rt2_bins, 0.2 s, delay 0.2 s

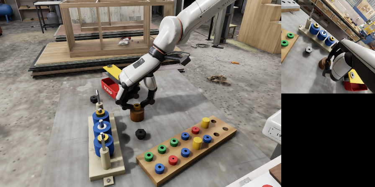R 522 -398 891, 0 -1 -100, 96 -30 0, 10, tips 25 44 154, 25 89 156, 9 62 96, -14 57 86, -30 57 78. Base. Camera 815 68 1284, -48 -71 -52, -83 56 -1

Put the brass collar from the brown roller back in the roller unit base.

0 128 128 129 128 128 128 255 128 128 128 128 128 128 128 128 127 128 128 127 128 129 126 128 128 128
